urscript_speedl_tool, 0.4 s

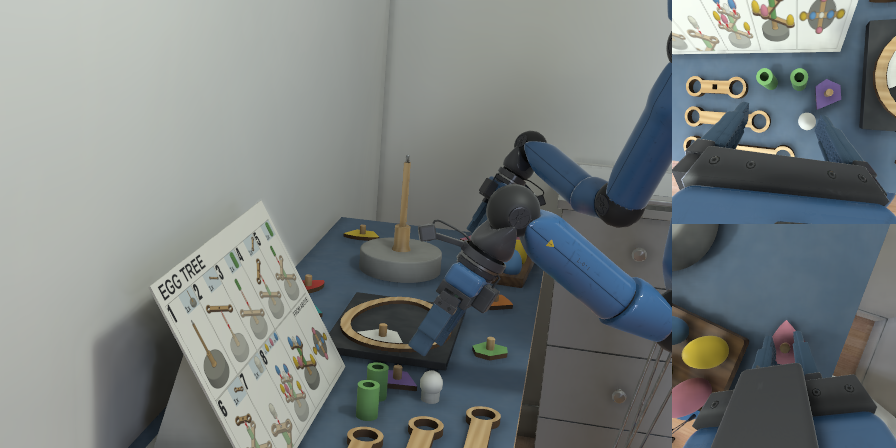R 357 655 2219, -48 86 -13, -26 0 96, 28. L 166 573 1370, -47 88 -4, 34 23 91, 94. Base. Camera 686, 1 28 96, 100 -5 0

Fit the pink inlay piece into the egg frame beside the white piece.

speedl(in_tool([0.000, 0.000, 0.001, 0.00, 0.00, 0.00]), a=5) # right
rq_move(255) # right
speedl(in_tool([0.000, 0.000, 0.000, 0.00, 0.00, 0.00]), a=5) # left
rq_move(0) # left
set_base([0.000, 0.000, 0.000])
